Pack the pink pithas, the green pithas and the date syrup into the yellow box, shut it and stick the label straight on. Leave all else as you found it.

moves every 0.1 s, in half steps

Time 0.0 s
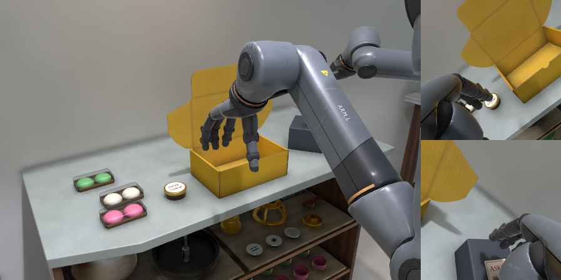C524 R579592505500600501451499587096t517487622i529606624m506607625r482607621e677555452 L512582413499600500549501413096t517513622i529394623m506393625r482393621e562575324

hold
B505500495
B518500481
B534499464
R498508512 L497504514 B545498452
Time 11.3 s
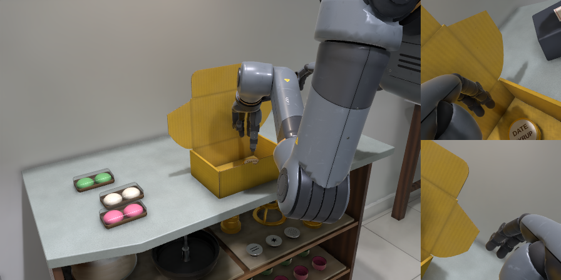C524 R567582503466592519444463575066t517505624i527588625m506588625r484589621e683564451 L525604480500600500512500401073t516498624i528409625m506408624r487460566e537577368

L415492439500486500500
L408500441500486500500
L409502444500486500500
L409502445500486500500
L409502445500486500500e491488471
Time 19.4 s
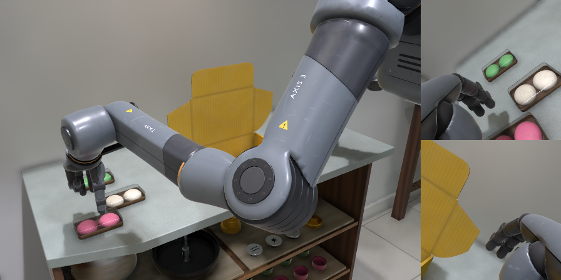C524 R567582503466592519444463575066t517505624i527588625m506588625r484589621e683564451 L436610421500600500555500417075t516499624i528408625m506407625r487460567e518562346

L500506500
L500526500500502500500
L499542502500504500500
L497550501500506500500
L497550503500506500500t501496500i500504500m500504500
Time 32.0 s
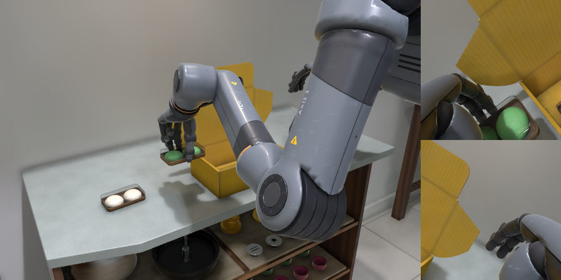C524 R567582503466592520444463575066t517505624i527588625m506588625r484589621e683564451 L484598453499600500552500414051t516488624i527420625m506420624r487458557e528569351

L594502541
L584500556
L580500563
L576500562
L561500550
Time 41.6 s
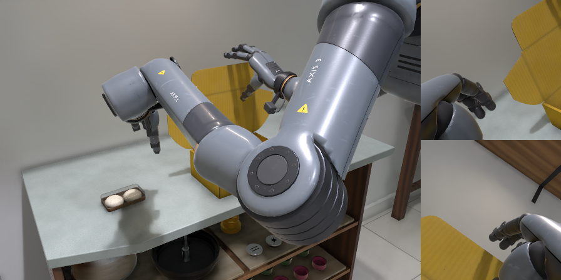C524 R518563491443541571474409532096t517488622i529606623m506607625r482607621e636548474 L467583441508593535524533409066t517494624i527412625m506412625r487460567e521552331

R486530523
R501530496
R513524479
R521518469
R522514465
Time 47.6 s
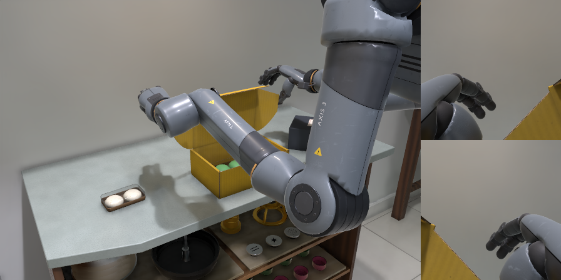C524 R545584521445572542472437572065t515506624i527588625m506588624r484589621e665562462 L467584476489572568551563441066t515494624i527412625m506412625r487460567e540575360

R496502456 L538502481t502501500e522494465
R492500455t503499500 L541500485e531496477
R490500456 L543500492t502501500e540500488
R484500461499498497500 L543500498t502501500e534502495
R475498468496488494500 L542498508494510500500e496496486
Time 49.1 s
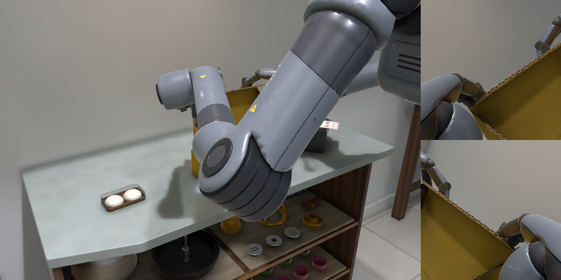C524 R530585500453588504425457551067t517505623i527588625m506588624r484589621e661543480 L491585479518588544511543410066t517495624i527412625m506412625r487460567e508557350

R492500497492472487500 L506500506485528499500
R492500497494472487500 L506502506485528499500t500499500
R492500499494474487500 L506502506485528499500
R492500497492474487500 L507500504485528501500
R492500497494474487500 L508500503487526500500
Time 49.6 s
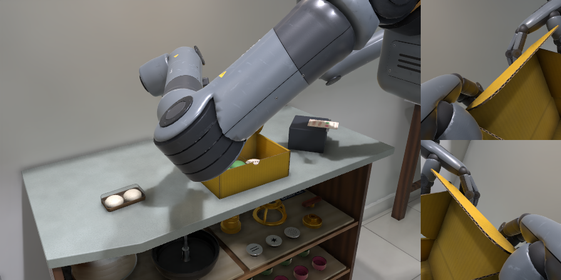C524 R529586499464593489411469533066t517505623i527588625m506588624r484589621e652519490 L493586480526592528488531406066t517494624i527412625m506412625r487460567e496548359

R496498501496484492500 L504500501492516499500
hold
hold
hold
hold
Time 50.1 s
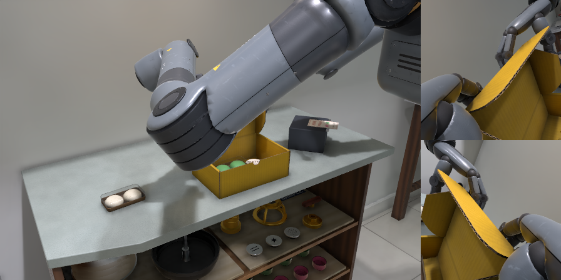C524 R528586499470594484407474525066t517505623i527588625m506588624r484589621e646511492 L494586480528594520479526406066t517495623i527412625m506412625r487460567e494547362

Rt500502501
R501500498i500499500 L502500501
R510502484506500506500 L509500492509502503500
R520506473514502513500t500502500 L517504481520506505500
R525506470517500518500i500498500m500499500r500496500 L520506473523506506500
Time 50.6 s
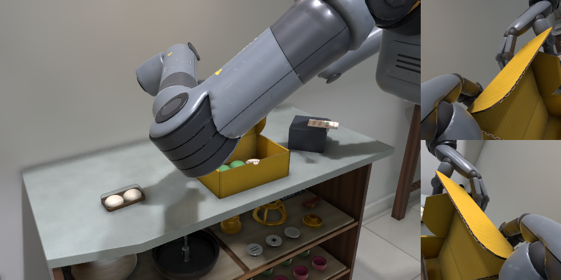C524 R530587496465593488408469524065t517506624i527588625m506588624r484589621e653520490 L496587479527593526476533408067t517495623i527412625m506412625r487460567e496549358

R522508474517498518500t500506500i500495500m500498500r501493500 L517508474523504506500
R516512478517496518500t501511500i499492500m500496500 L515510475523504506500
R512514477519496519500t500508500i500494500m500498500 L512514477523504506500
R514516477519496517500t500505500i500495500m500497500r500497500 L512516477523504508500
R516516478518494517500t499501499i500495500m500497500r500495500 L512514479525504508500
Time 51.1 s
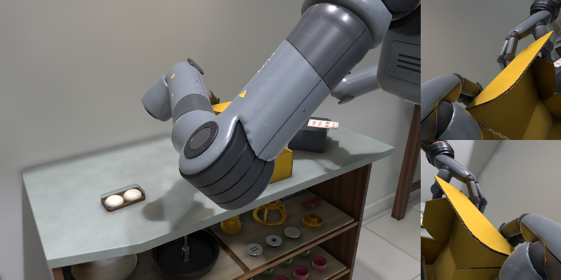C524 R533589491451587501414452516056t517512624i527585625m506585625r484582621e666544479 L499589473523587543471549418066t517495623i527412625m506412625r487460567e506554348

R516518478518494517500t499500499i500496500 L513516479525506508500
R513520479518494517500t499499500 L513518481523506508500
R511522480518494517500t500499500i500498500 L511518480523506508500
R512524483518494517500 L510520482523508508500
R512524483520492515500 L510522484521508507500
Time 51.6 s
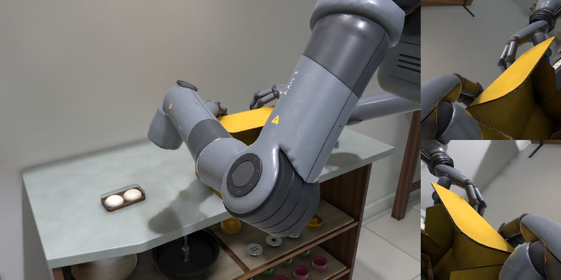C524 R537594486437577513423436501057t517510624i527584625m506582625r485577621e671561462 L502594467519576562461564434066t517495623i527412625m506412625r487460567e518561344

R510524484520492515500 L510524484521508507500
R509526486518492515500t500499500 L509524486523508508500
R510526489516494514500 L508524488520508509500
R513508498508504509500i500499500m500501500 L504512493504504508500
R516488510499514502500t500503500i500498500m500501500 L501500496485502506500
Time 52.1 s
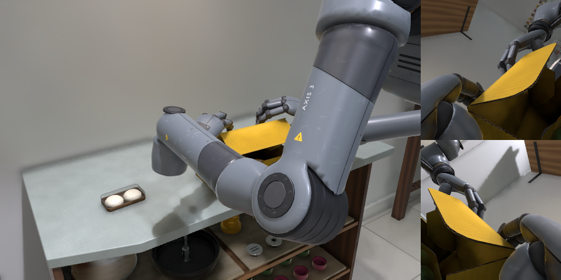C524 R539599483428566520431429487058t517508624i527584625m506582625r485577621e672570446 L504599464518566573453571448066t517495623i527412625m506412625r487460567e526566345

R521474512492524497500t501511500i500494500m500498500 L501494498477502507500
R526468505489530496500i500494500 L500492500475502506500i500501500e454468486
R527468490489532496500t500507500m500496500 L500492500475502506500e453466490
R524470479487532495500t500497500i500502500m500499500r500504500 L500492500477500507500e456466493
R522472472487534495500m500501500 L500492500477500505500i500502500
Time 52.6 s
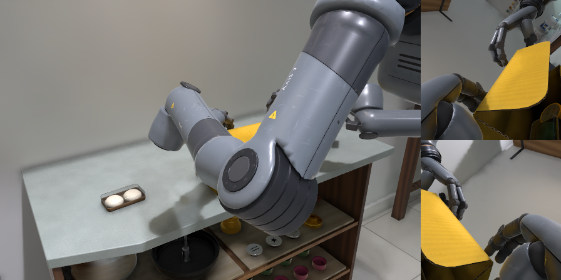C524 R547591483437571533429431514045t517517624i526578625m506579625r485578621e677574434 L504597464515582555448554433066t517494624i527411625m506412625r487460567e515557342

R522472472489534496500e496518418 L500494500477500505500t500501500
R520474473489534496500e487514420 L499492502477502507500
R516476472487532495500e477510418 L499492502475502506500
R508480469487532495500e463508416 L499492502475500506500
R498482468487532494500e456506426 L499492502477500507500
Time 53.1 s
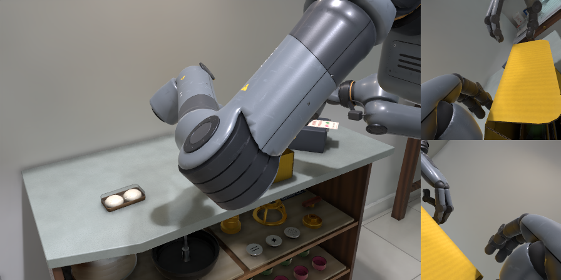C524 R552584476452578541436437544052t517513624i527581625m506581625r484581621e672577411 L504596463510593535445534424066t517495624i527412625m506412625r487460567e504549344

R480488466489532494500e443504445 L499494502477502505500i500502500
R462496464489534496500e434502465 L501494504477502505500
R440506460489532496500e423504497 L501494504475502506500
R425510460489530494500e416504528 L501492504475502506500
R431510466491526495500e422500537 L500494506477502505500
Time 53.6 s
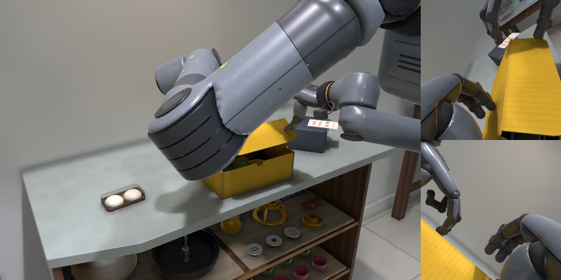C524 R541584465469584545451446568052t517512624i527581625m506581625r484581621e652578406 L504594464506599512443513419066t517495624i527412624m506412625r487460567e495544352

R450508474494520498500e438496527 L500494506479500506500
R474506485496510499500e465496516 L501496503486500504500
Li500501501
hold
hold
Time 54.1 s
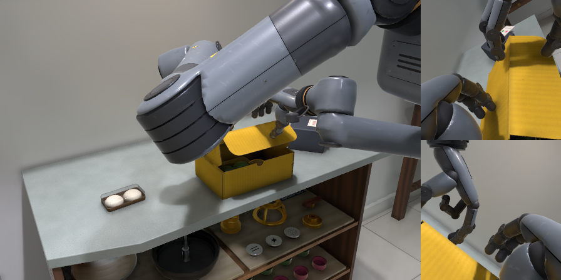C524 R534585462474586545457448574052t517512624i527581625m506581625r484581621e644577410 L504593464503600502443503418066t517495624i527413625m506412625r487460567e492542356

R500500500500500500500
L500500500i500500499
Re502502518
Re505504553 Li500499500
Re506500580 Li500499500
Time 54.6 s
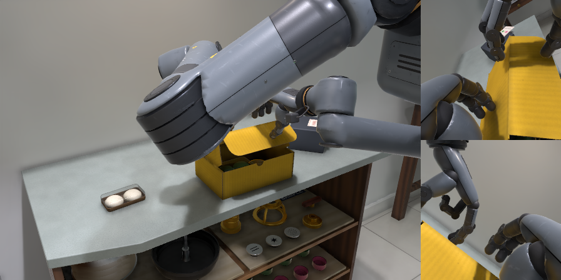C524 R534585462474586545457448574052t517512624i527581625m506581625r484581621e645578415 L504593464503600502443504418066t517495624i527413625m506412625r487460567e492542356

Re504494592
Re500488593
Re495482589
Re492476586
R502498501e489470583
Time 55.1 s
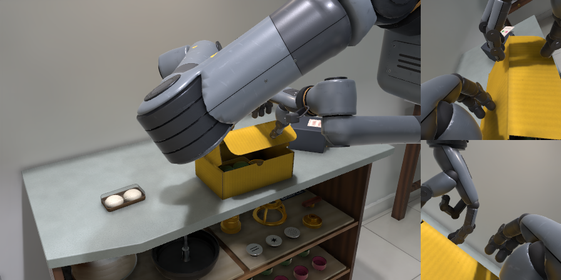C524 R534585462474585545457448574052t517512624i527581625m506581625r484581621e644574439 L504593464503600502443504418066t517495624i527412625m506412625r487460567e492542356

Re485464581
R502500501499500497500e480460578
Re477456573
R499504502495502496500e480462552
R501512504486502491500e488482521
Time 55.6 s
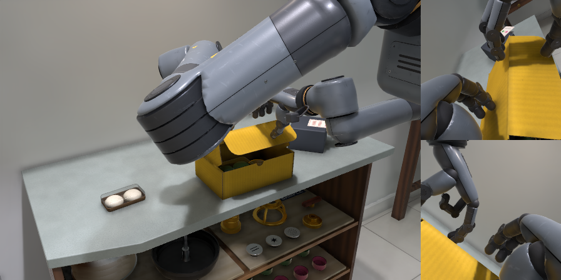C524 R534585462474586545457449574052t517512624i527581625m506581625r484581621e640564459 L504593464503600502443504418066t517495624i527412625m506412625r487460567e492542356

R502516505477502488500e496500499
R502518505473504486500e499506491
R502518505480502489500 L498496506501504503500
R501512503497500497500 L492488518504510506500
R499508502508500503500 L485486533508516509500
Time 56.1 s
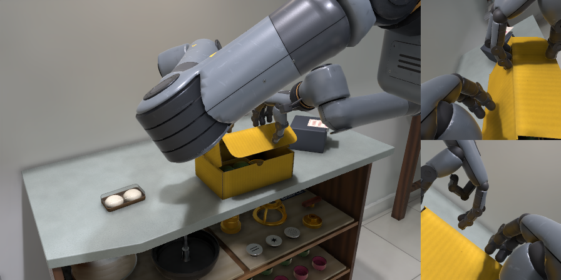C524 R535590463484594530454466582052t517512624i527581625m506581625r484581621e639564458 L503592466501600504440504420066t517495624i527412625m506412625r487460567e492542358

R499508502511500506500 L481494549511522512500
R499508504513500506500 L480510559513526513500
R499508504513500506500 L481524563513526513500
R499506502511500506500 L482536566514526515500
R501506503510500508500 L484544566514526515500
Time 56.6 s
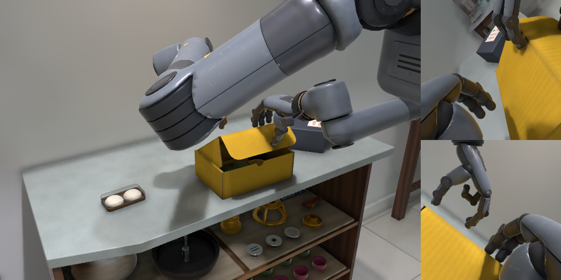C524 R534592463479589540457455578052t517512624i527581625m506581625r484581621e640564458 L497596482491598515423503437066t517495624i527412625m506412625r487460567e490545373

R501506503512500508500 L486554552513522513500
R499506502513500506500 L494568530508514507500
R497508503509500505500 L500568506503506503500
R494514511507500504500 L505548491
R492516516502500501500t500501500 L506526487502500501500
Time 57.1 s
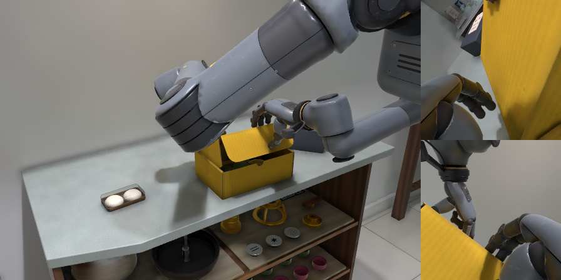C524 R533594465474584548460445573052t517512624i527581625m506581625r484581621e640564458 L496611489488597522416502446066t517495624i527412625m506412625r487460567e494551382

R489516520493500496500 L505512491
R490516516491500495500
R498520506500500500500e496498501
R504522495507500504500t500501500e498500499
R505520491
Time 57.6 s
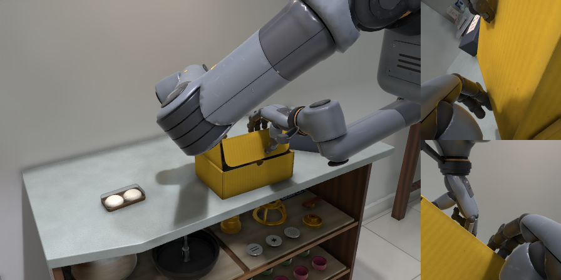C524 R532598468475585547459447574053t517512624i527581625m506581625r484581621e639564458 L496613488488596523416502446066t517495624i527412625m506412625r487460567e494551381

R504516493496500499500
R503512497487500494500
R501512498482500490500m500498500
R500512500481500487500i500496500
R499514502482500490500m500495500r500499499
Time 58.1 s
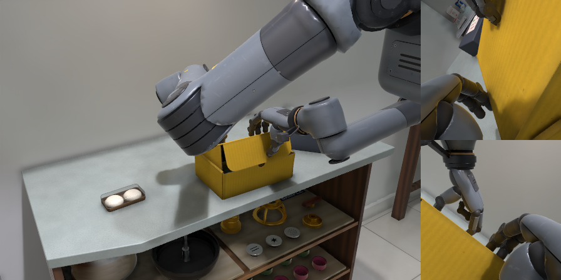C524 R533600466478589540457455578055t517512624i527584625m506585624r484582621e640564457 L496613488488596523416502446066t517495624i527412625m506412625r487460567e494551381

Ri499495500r500498499
Ri500496500m500496500r500499500
Rm500498500
Ri500499500
R501498496498500499500
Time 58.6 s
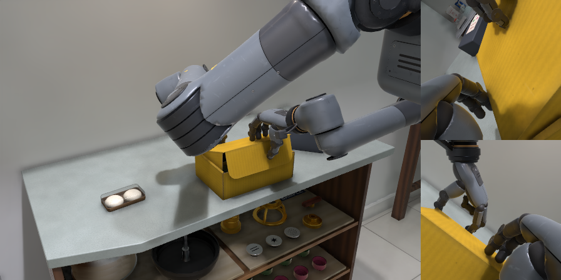C524 R533602466481591536456459580051t517512624i526579625m506580625r484581621e640565457 L496613488488597523416502446066t517495624i527412625m506412625r487460567e494551381

R505492491497500497500m500499500
R506484489495500496500t500502500i500500501
R504474493494500498500m500501500
R501466496494500498500i500501500
R501464496495500496500t501500500e495492509
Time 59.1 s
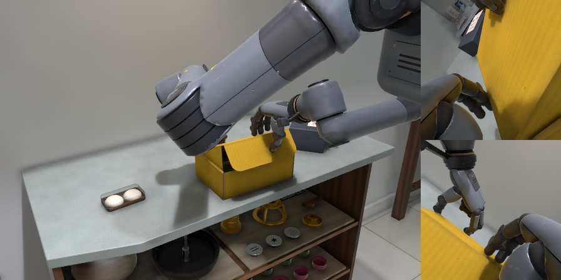C524 R534596464483594531455465582050t517513624i527580625m506580625r484581621e640565457 L496613488488597523416502446066t517495624i527412625m506412625r487460567e494551381

R501464498497500497500t500499500m500501500
R499464502495500496500i500501500
R497472501494500498500
R500486500
R500496500
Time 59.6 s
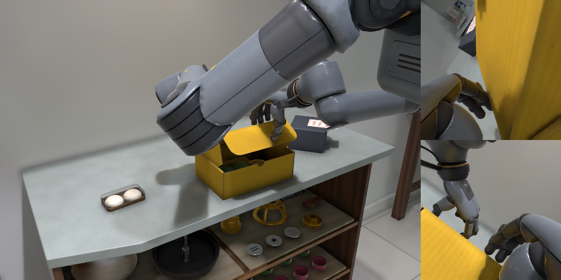C524 R534589464485595528454468583052t517513624i527581625m506581625r484581621e639563458 L496613488488597523416502446066t517495624i527412625m506412625r487460567e494551381

hold
hold
R500508500513500506500
R503514499525500513500
R502518501527500514500
R498518506523500512500
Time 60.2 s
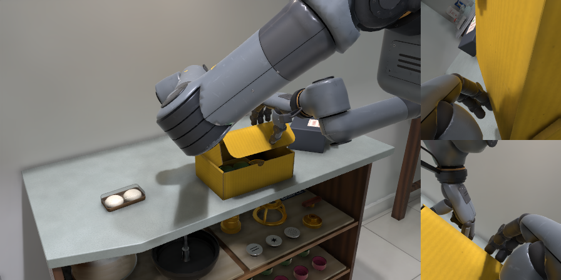C524 R534591465478589541457454578052t517512624i527581625m506581625r484581621e640564458 L496613488488597523416502446066t517495624i527412625m506412625r487460567e494551381

R494518513516500510500
R492518516e497494508 Li500500501
R491516520494500498500
R488514521487500494500
R493508514491500495500 Li500501500
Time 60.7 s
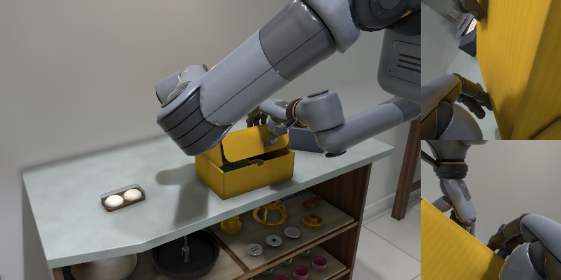C524 R531596469477587543458451577052t517512624i527581625m506581625r484581621e639563459 L496613488488597523416502446066t517495624i527411625m506412625r487460567e494551381

hold
hold
R500500500500500500500 Li500501499
Rt500501500
R500508500502500501500
R500514500504500501500
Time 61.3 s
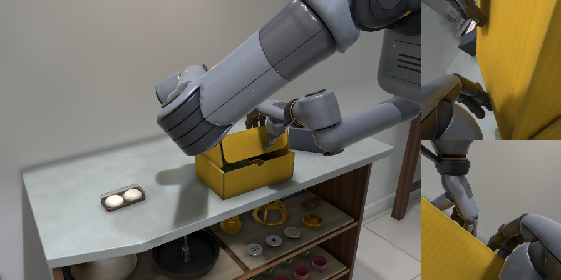C524 R531597470477588542458452577052t517512624i527581625m506581625r484581621e639563459 L496613488488597523416502446066t517495624i527413624m506412625r487460567e494551381

R503518499507500504500
R504520495509500505500
R504518493
R504516495498500499500
R502512494486500493500
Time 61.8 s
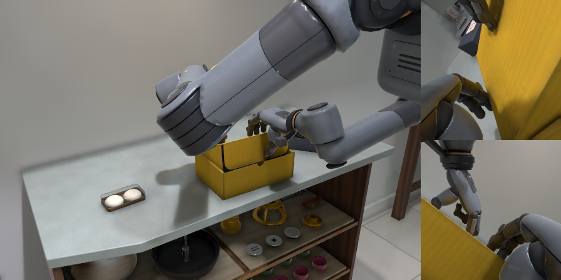C524 R532602469476586544458450576053t517512624i527581625m506581625r484581621e639564458 L496613488488597523416502446066t517495624i527413624m506412625r487460567e494551381

R501508496477500488500
R501504498482500490500 Li500499501
hold
hold
Ri500499499m500499500
R501500498498500499500t500499499i500502499m500502500r500503500
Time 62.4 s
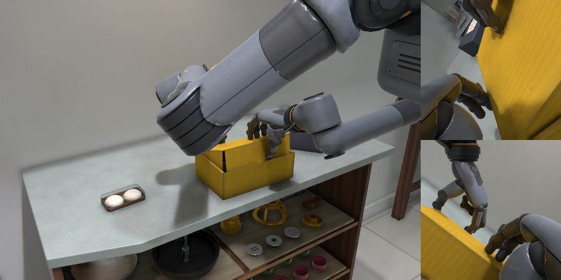C524 R532602468481591536456460580053t517512624i527581625m506582625r484581621e639564457 L496613488488597523416502446066t517495624i527411625m506412625r487460567e494551381

R506502487491500495500t500498500m500503500e501500503 Li500501499
R512504477484500490500i500503500m500503500r500503500e503502499
R512510477480500489500t500496500i500504500m500504500r500504500
R508514482479500488500m500502500r500503500 L499494502
R506518487482500492500t500494500i501506500m500505500r500505500 L499476504
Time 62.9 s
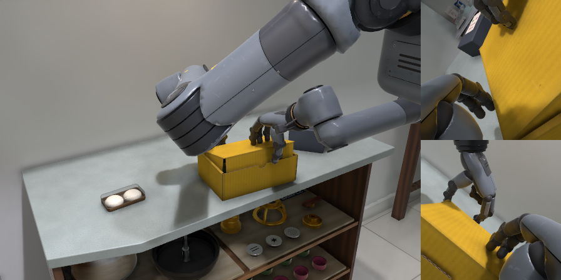C524 R535605463488597522454475585063t517508623i527587624m506589625r484586621e640565456 L496613488488597523416502446066t517495624i527413624m506412625r487460567e494551381

R506520489487500494500t500497500i500501501m500502500r500502500 L496452505
R505522491491500495500t500494501i500504501m500505500r500505500 L491432497501492498500
R504522493495500496500t500496500 L484424484501484496500
R504518495i500502500 L481444468502476494500
R501510496 L480466459504468493500
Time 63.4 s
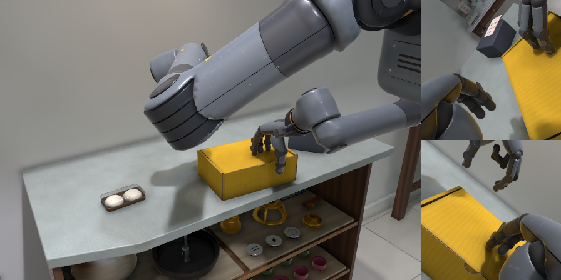C524 R536610461492598515453483586075t517502624i528592625m506595624r483591621e640567454 L493597485487597523422505437066t517495624i527412624m506412625r487460567e491546374

R500506500498500499500m500499500r500501500 L480478455505466491500
Rm500498500 L478482454504468493500
Rm500497500 L480484455503468492500
Rm500496501 L479486457503468492500
Rm500496501 L483488463504472493500
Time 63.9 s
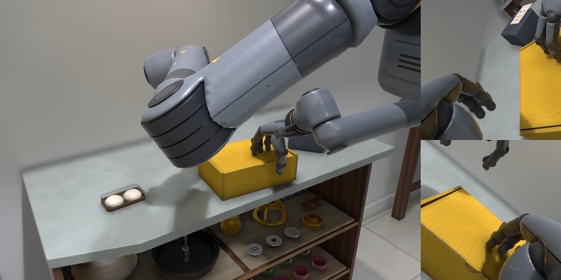C524 R536610461492598515453483586075t517502623i528592625m506595624r483592621e640567454 L488591472488597523446512417066t517495624i527412624m506412625r487460567e494544356

Rm500495501 L486492472504480495500
L493496485501490498500
Rm500494501
Rm500493501
hold
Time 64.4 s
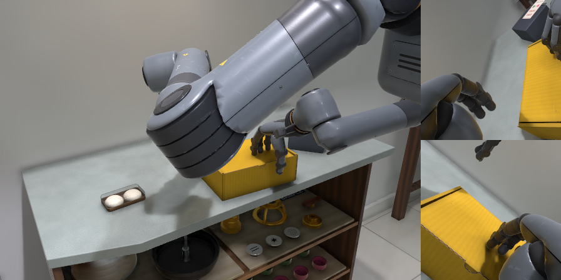C524 R536610461492598516453482586075t517502623i528592625m506594625r483592621e640567454 L486590468488597523454515412066t517495624i527412624m506412625r487460567e496543350

R501504498m500493500
R501490498m500493500
R501472498m500493500
R501460503m500499500e496492511
R499462502m500503500
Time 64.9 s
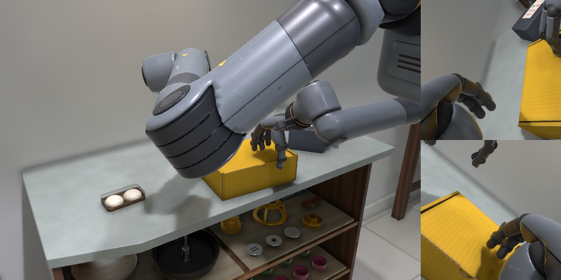C524 R536605461492599515453483586072t517502623i528592625m506588625r483592621e640566455 L486590468488597523454515412066t517495624i527412624m506412625r487460567e496543350

R500478500m500504500
hold
R500498500m500502500
hold
hold
Rt500498500i500502500m500495499r500499500
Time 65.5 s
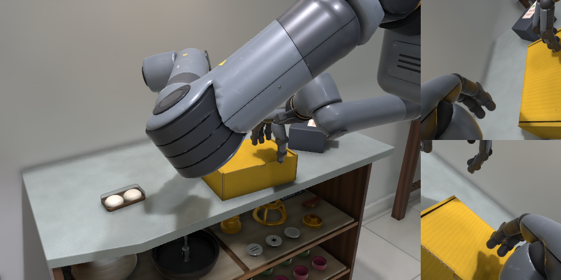C524 R536602461492599515453484586074t517501623i528592625m506592625r483592621e639565455 L486590468488597523454515412066t517495624i527412624m506412625r487460567e496543350

Rt500494500i500507500m500478492r501484497
Rt500489499i501511499m500457471r503462483
Rt501488498i501510499m500460457r503453460
Ri501507499m500477464r502468454
Rr501486468
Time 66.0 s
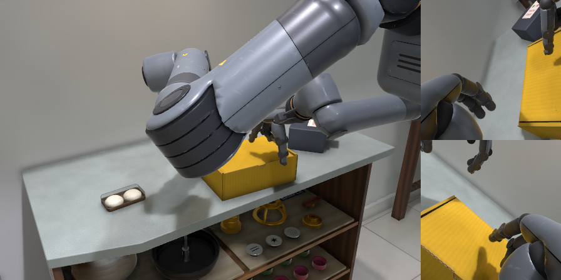C524 R536602461492599515453483586070t517488622i529605624m506545581r487542577e639565455 L486590468488597523454515412066t517495624i527412624m506412625r487460567e496543350

Rm500498493
Rt500499500m500500495r500499494
Rr500500495
Rm500500498
hold
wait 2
